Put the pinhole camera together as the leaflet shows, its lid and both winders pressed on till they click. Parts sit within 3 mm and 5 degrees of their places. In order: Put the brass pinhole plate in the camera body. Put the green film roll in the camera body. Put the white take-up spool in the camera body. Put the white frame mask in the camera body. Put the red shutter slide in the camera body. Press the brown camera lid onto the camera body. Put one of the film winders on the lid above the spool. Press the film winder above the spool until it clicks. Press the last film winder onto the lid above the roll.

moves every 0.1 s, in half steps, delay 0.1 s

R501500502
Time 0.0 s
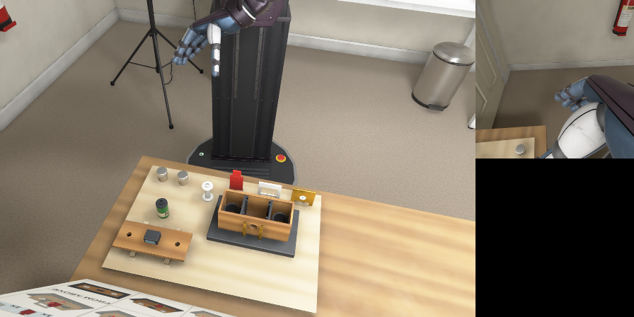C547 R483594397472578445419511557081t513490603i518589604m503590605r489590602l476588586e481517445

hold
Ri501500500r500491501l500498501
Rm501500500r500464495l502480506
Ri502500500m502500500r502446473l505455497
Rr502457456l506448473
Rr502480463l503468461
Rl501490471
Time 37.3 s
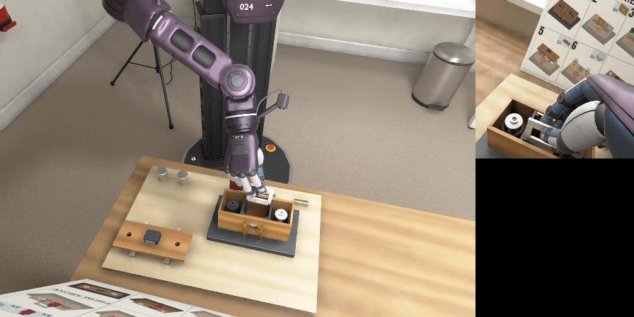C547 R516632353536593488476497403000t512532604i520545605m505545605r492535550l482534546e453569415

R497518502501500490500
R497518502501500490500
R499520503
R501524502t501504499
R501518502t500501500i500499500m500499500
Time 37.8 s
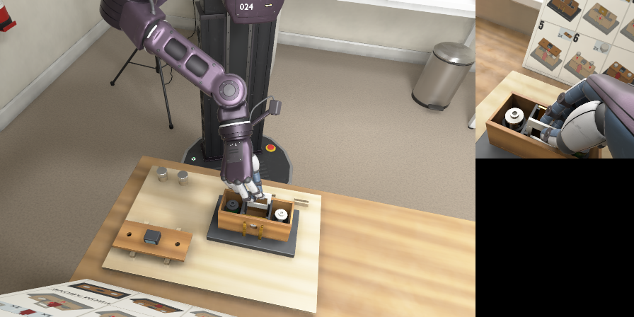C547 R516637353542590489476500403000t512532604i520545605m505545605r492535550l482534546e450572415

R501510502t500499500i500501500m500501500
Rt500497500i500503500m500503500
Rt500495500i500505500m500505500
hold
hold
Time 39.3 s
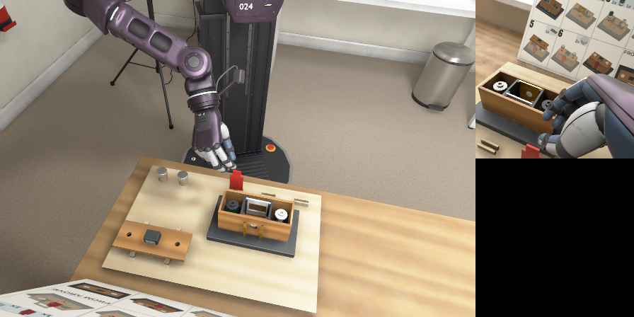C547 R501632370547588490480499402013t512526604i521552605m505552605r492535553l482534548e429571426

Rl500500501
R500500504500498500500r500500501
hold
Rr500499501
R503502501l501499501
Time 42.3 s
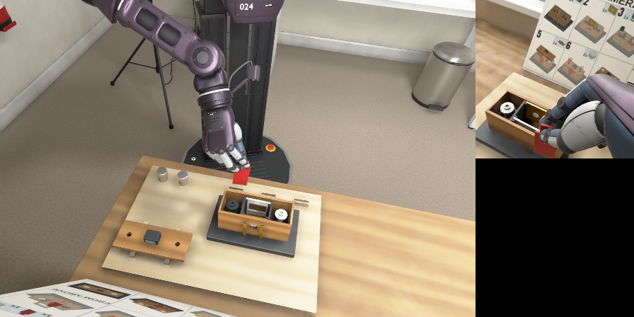C547 R508622359544590495484502401000t512532605i520543606m505545605r492534551l482534546e437564422

R533486399504500511500
R529500413505500509500
R519514444503500505500
R510522472
R504518491499500503500
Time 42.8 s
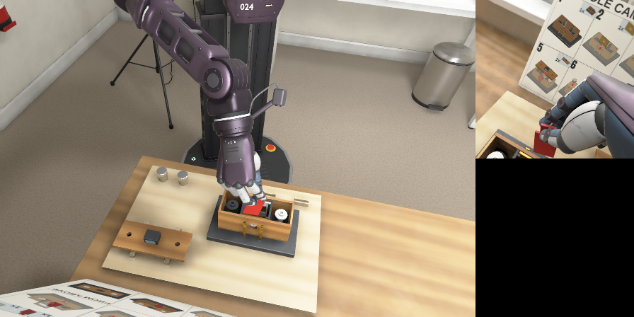C547 R514621339537593499484506401000t512532605i520543606m505545605r492534551l482534546e458564414

R501508497
hold
hold
hold
R499500503498508497500
R499500503496522493500
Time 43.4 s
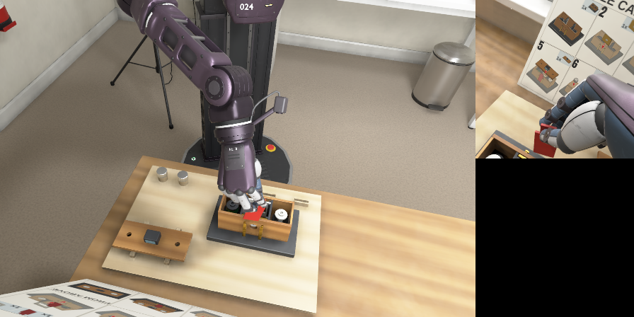C547 R514623338536593499484505401000t512532605i520543606m505545605r492534551l482534546e460566414

R500502504496524493500
R503504505
R504508507500504500500
R503508505t502505498r500500499
R503510505
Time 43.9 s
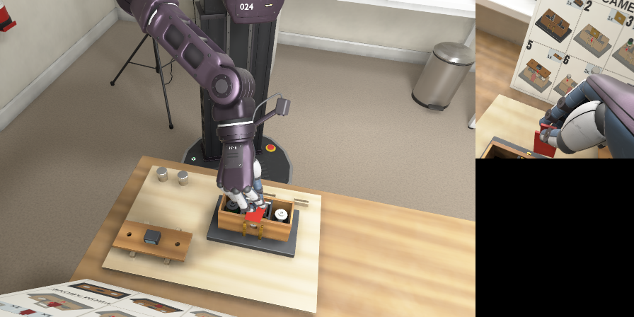C547 R514624338539592493472504404000t512532605i520543606m505545605r492534551l482534546e460566414

R503510505
R502510508
R502508508
R501506506
R500506504
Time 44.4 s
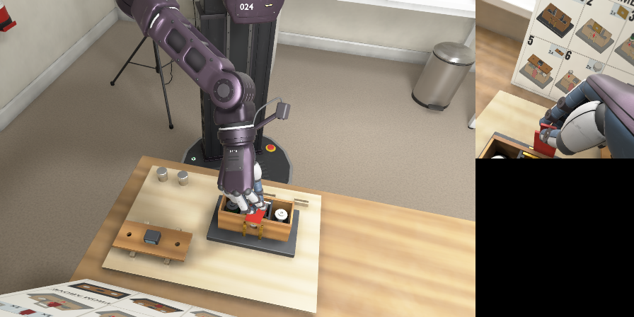C547 R515627339539592493472504404000t513531604i520543606m505545605r492534550l482534546e460567414

R502506503
R504504503
R507502501499500503500
R508500502
R510500501500504500500
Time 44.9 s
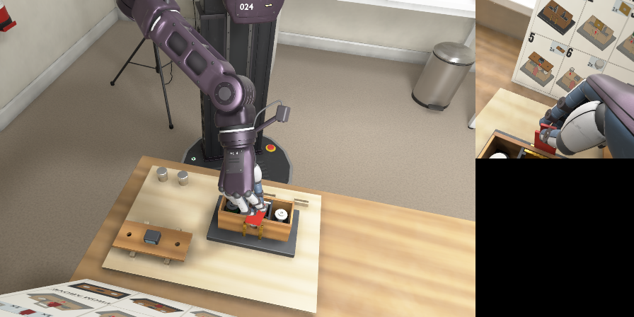C547 R515628339538592493472504404000t513531604i520543606m505545605r492534550l482534546e461567413

R508500502500508500500
R505500502499510498500
R502500503498512497500
R496502505498510492500
R491506505496504489500e481500503
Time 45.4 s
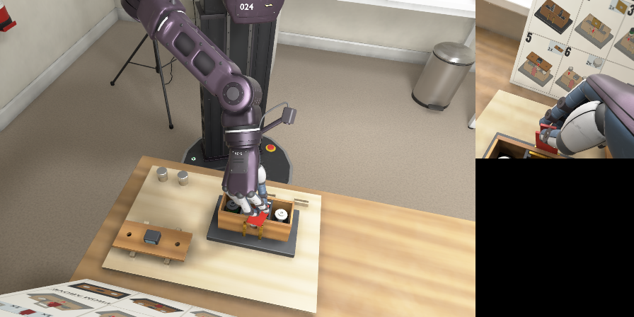C547 R516629339539592490466504406000t513531604i520543606m505545605r492534550l482534546e462567413

R490508506493498488500
R491508505491496489500
R492508507494494490500
R496504505496496493500
R499500503498498497500
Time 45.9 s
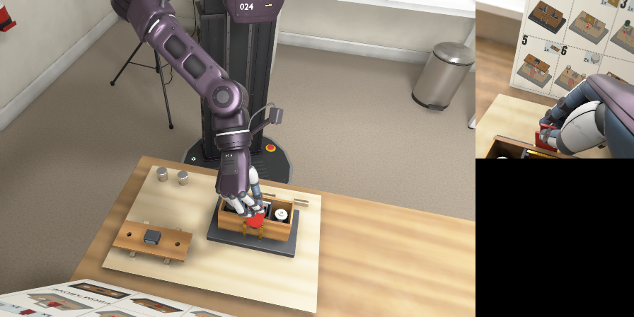C547 R514631340548587486467503406000t513531604i520543606m505545605r492534550l482534546e456569414

hold
hold
R500508504498500497500
R496518505497498495500
R496526505494498494500
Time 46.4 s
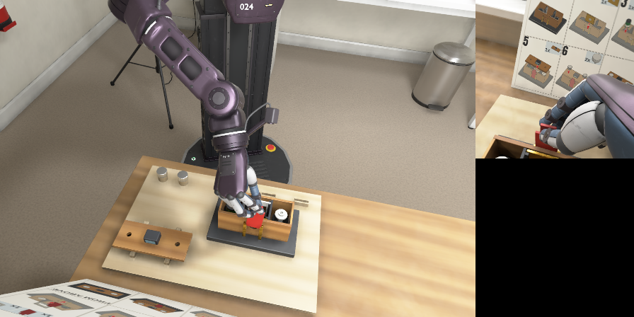C547 R514631340549586485468503405000t513531604i520543606m505545605r492534550l482534546e455569414

R496526505494498494500
R498528505
R499524503t500504499m500499500
R501516502t500501500i500499500
Rt500499500i500501500m500501500
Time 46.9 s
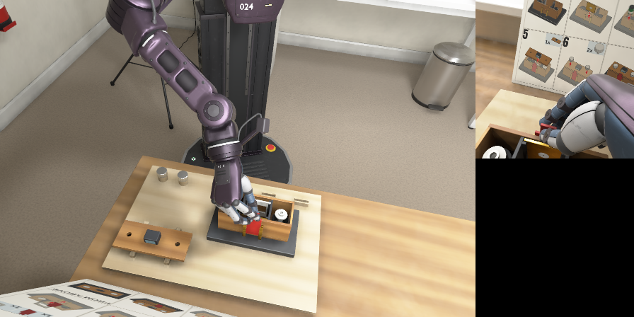C547 R513638341553583484469501405000t513531604i520543606m505545605r492534550l482534546e453575414

R501502502t500497500i500503501m500503500
Rt500495500i501506501m500506500
Rt501494500i500513500m500506500r500500502l500500501
Rt501498500i500510499r500500503
Ri500507499l500500502
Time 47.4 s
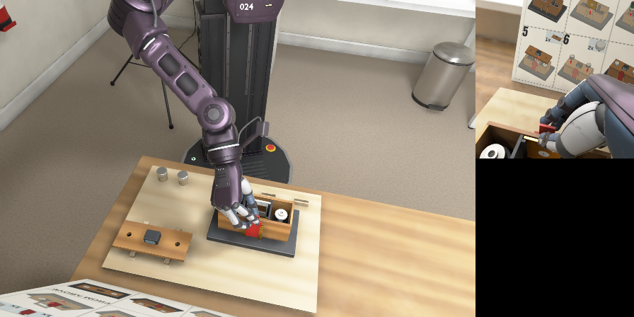C547 R513639340553583484469501405010t512526604i520548607m505550605r492534551l482534546e454576414

Ri500501499
Rt500501500r500500502
R499488503t500492500i500507499m500509500l500500501
R492474502i500508500l500500501
R466472501499498503500r500500501
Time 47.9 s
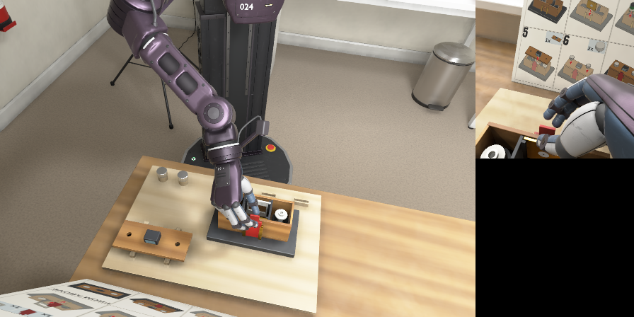C547 R513638340553583484469501405021t513523605i520556605m505556605r492534554l482534548e453576414

R427486497501494506500l501499502
R391500494503492510500
R374506492502492512500l500499501e433504528
R368508493503490514500e434514530
R368510493503490514500e445512528
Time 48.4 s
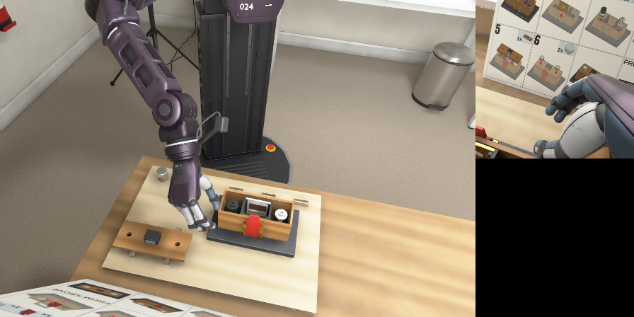C547 R491636339548587487474500404030t513518604i520561605m505561605r492534555l482533550e443572418

R373508493501490513500
R385508495501492513500
R409510496501494511500
R441512496502494508500
R470514499
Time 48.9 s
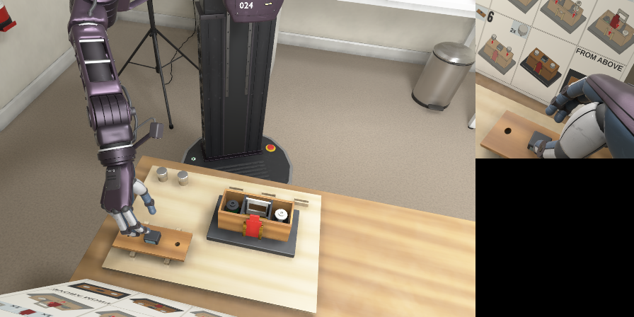C547 R461640337539592492481500402030t513518604i520561605m505561605r492534555l482533550e431577425

hold
hold
hold
R508510502
R514524501
R519536501
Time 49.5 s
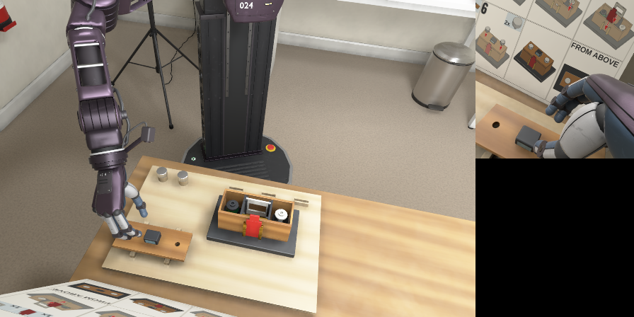C547 R460641337539592493482500402030t513518604i520561605m505561605r492534555l482533550e431579425

R521538500
R516534500
R513524499t500505500i500495500m500496500
R508514502
R505506502i500495500m500496500
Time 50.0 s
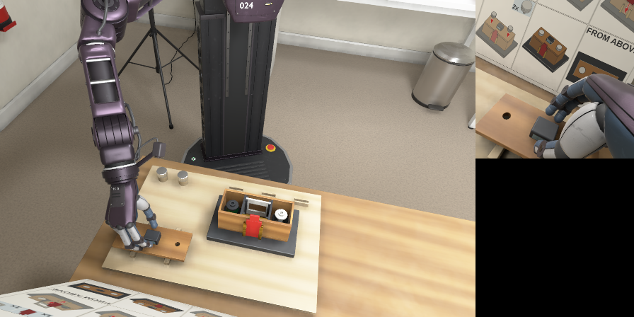C547 R464650336539592493482500402029t513519604i520560605m505560605r492534555l482533550e435583422

Rt500504500i500495500m500496500
Rt500504500i500495500m500496500
Rt500499500m500496500
Ri500500499m500495500
Rt500505499i499497499m500499500
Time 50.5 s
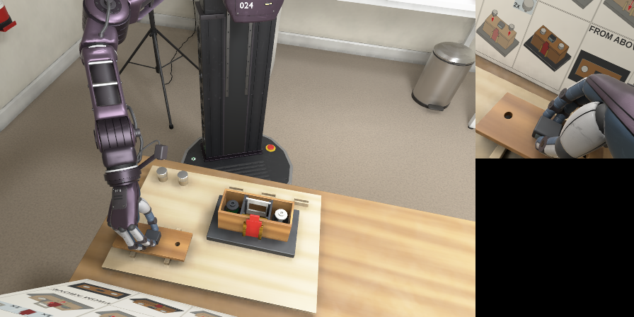C547 R464651336539592493481500402020t513521605i520554606m505554605r492534555l482533550e436584422

Rt501512497i499496499m500499499r500500498l501500498
Rt501515497i499494499m500498499
R505490504t501513497m500497499r500500497
R509472504i499493498l501500498
R523446508t501510497m499496498r500500498
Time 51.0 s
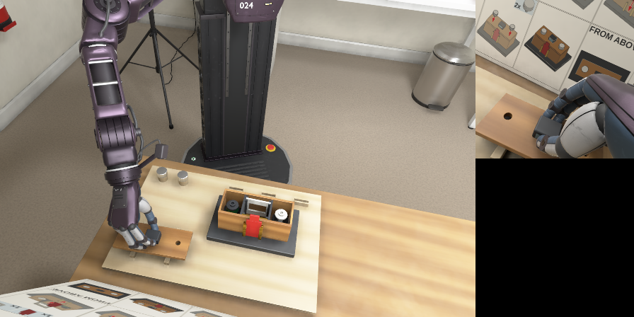C547 R465650336539592493482500402018t513524605i520554606m506555605r492534553l483533548e436584422

R544422512501502502500r499500498l500500498
R565408519503500501500
R582404523505500502500t501511497r500500498l500500498e513430495
R599420525505500502500e521450493
R615446530506500503500r500501498l500501498
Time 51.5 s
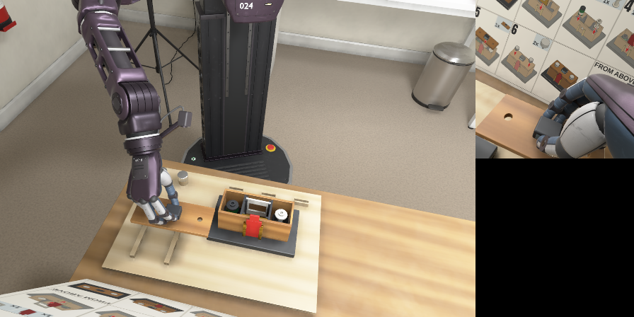C547 R478631340538592495481502402018t512523604i520553606m505554605r492534550l482533545e435570422

R626474533508500502500
R630490533508500502500
R625500531507500501500r500501498l500501499
R607510528505500502500
R576522522
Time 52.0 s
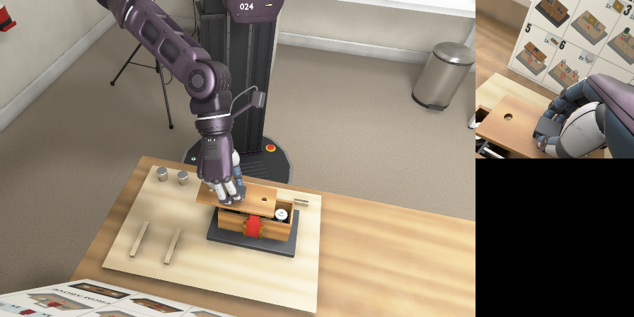C547 R508627347536593500480508402018t512523604i520553606m505554605r492535548l482534543e449564417

R536532512
R510530506
R501516502
R501504502
hold
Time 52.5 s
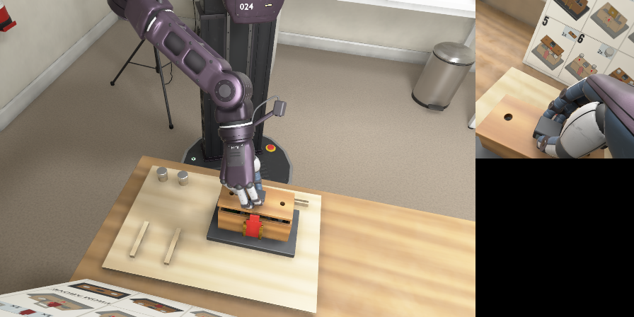C547 R515632349536593501480508402018t512523604i520553606m505554605r492536547l482535543e456567414

hold
R499502503501504497500
R499506503499506494500
R499510503
R501508502499502498500
R504504503
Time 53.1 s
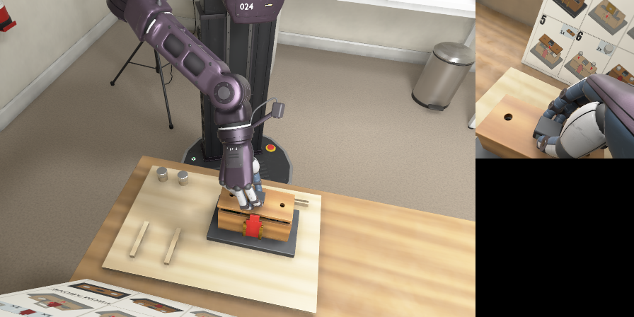C547 R515634349538592500478509403018t512523604i520553606m505554605r492536547l482535543e455568414

R507500501
R507500501499500498500
R504502500500500496500
R501502502499500494500
R500502500499500494500
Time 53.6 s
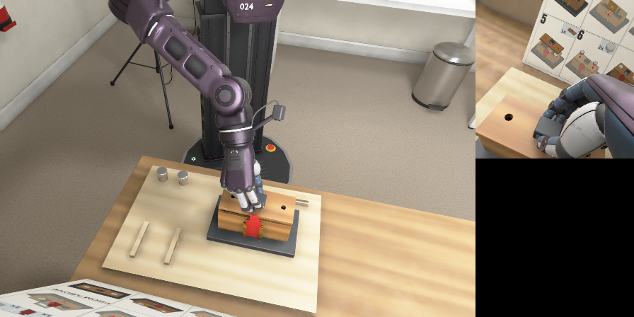C547 R515635348539592499478509403018t512523604i520553606m505554605r492536547l482535543e456569414

R500502500497500495500
R499502498496502497500
R498502501493500499500t503511498i499493498r500501500
R499502503489500501500
R499502507488500502500
